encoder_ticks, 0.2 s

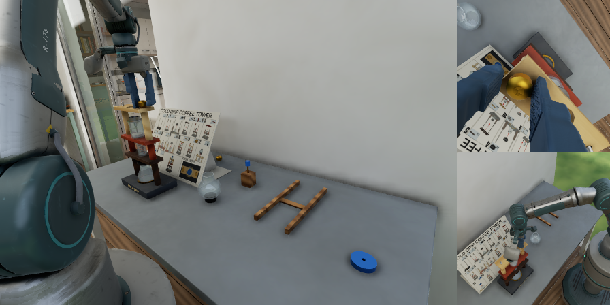R joints -38 25 80 0 74 19, 492 360 333, 1 0 -100, -34 94 0, 38. Torso joints 84. Base. Camera -23 -320 423, 79 51 -34, 52 -85 -7
1615,2332,2956,2046,2895,2259,38,84,0,0,2048

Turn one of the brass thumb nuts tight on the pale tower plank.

1617,2316,2981,2050,2887,1913,38,84,0,0,2048
